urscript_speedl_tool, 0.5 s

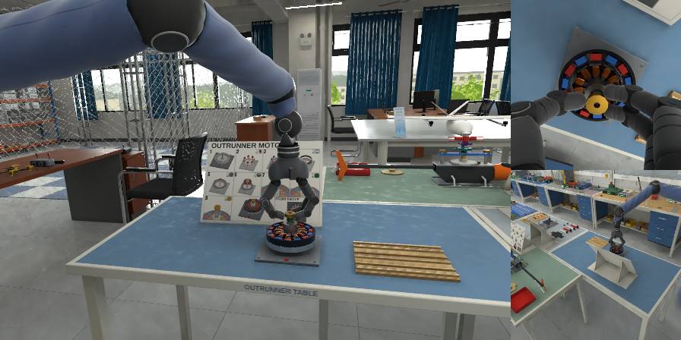R 83 355 908, 0 100 0, 99 0 14, 23, tips 0 -25 159, 15 19 159, -15 22 160. Base. Camera 441, -1 23 97, 100 4 0

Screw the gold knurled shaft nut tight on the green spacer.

speedl(in_tool([-0.005, 0.002, -0.002, 0.00, -0.01, -1.52]), a=5)
rq_move(213)
set_thumb([0.000, 0.000, 0.000])
set_index([0.000, 0.004, 0.000])
set_middle([0.000, 0.000, 0.000])
set_base([0.000, 0.000, 0.000])
